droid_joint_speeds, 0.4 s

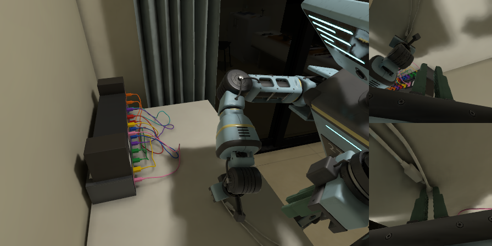R joints 135 7 -119 93 93 -92 164, 501 -106 801, 7 -50 -86, 99 13 1, 11. L joints 132 48 -62 112 -77 90 -165, 488 159 1092, 30 -41 -86, 80 60 -1, 14. Torso joints 325. Base. Camera 725 345 1433, -19 -81 -56, -97 24 -2

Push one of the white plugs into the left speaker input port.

[0.29, 0.27, 0.07, 0.20, -0.18, 0.03, -0.76, 1.00, 0.01, 0.00, 0.00, -0.01, 0.00, 0.00, 0.00, 0.87, -0.003, 0.000, 0.000, 0.000]
